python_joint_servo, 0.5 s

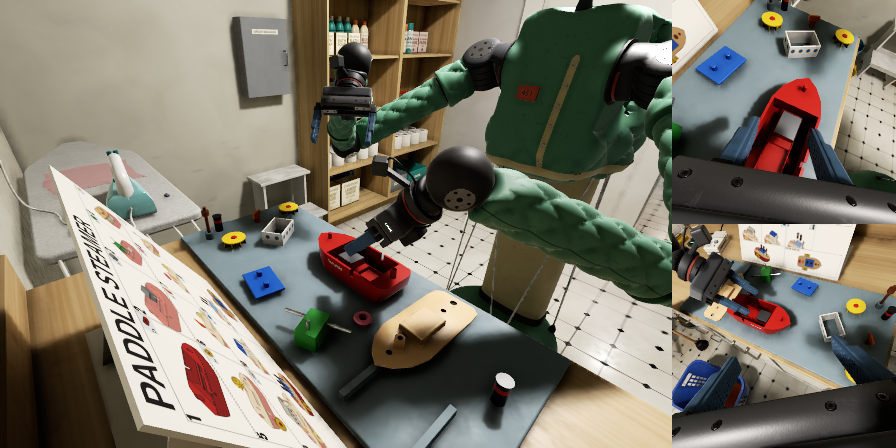R joints 48 37 -32 119 -123 84 13, 784 -136 1114, 55 47 -69, 66 -76 0, 110. L joints 52 30 -42 93 -103 75 -30, 891 68 989, 21 -66 -72, -95 -30 -1, 59. Torso joints 685. Camera 1236 441 1300, -53 -70 -48, -80 60 1
right.servo_j([0.837, 0.644, -0.556, 2.085, -2.139, 1.463, 0.231])
right.gripper.move(0.110)
left.servo_j([0.908, 0.520, -0.727, 1.618, -1.795, 1.312, -0.520])
left.gripper.move(0.059)
torso.move(0.685)

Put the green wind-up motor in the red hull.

right.servo_j([0.876, 0.482, -0.664, 1.924, -2.331, 1.408, 0.273])
right.gripper.move(0.070)
left.servo_j([0.826, 0.604, -0.689, 1.781, -2.026, 1.205, -0.136])
